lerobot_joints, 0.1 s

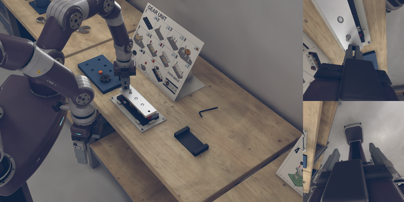R joints -36 -4 26 119 0 39 36, 285 -26 337, 0 0 -100, 0 -100 0, 94. L joints 68 46 38 78 1 18 -141, 211 552 79, 0 -1 -100, -95 -31 0, 10. Torso joints 885. Base. Camera 659 -737 1256, -18 71 -68, 97 25 0
{"right_j1.pos": -35.7, "right_j2.pos": -4.0, "right_j3.pos": 26.1, "right_j4.pos": 119.3, "right_j5.pos": 0.0, "right_j6.pos": 38.6, "right_j7.pos": 35.6, "right_grip.pos": 100, "left_j1.pos": 67.6, "left_j2.pos": 45.9, "left_j3.pos": 38.2, "left_j4.pos": 77.8, "left_j5.pos": 1.1, "left_j6.pos": 18.3, "left_j7.pos": -140.8, "left_grip.pos": 11, "t1.pos": 885.1, "forward.pos": 0.0, "left.pos": 0.0, "turn_left.pos": 0.0}

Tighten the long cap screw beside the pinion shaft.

{"right_j1.pos": -35.7, "right_j2.pos": -4.0, "right_j3.pos": 26.2, "right_j4.pos": 119.4, "right_j5.pos": 0.1, "right_j6.pos": 38.5, "right_j7.pos": 35.6, "right_grip.pos": 100, "left_j1.pos": 67.8, "left_j2.pos": 45.8, "left_j3.pos": 38.5, "left_j4.pos": 77.6, "left_j5.pos": 2.0, "left_j6.pos": 18.3, "left_j7.pos": -164.2, "left_grip.pos": 0, "t1.pos": 885.1, "forward.pos": -0.1, "left.pos": -0.1, "turn_left.pos": 0.0}
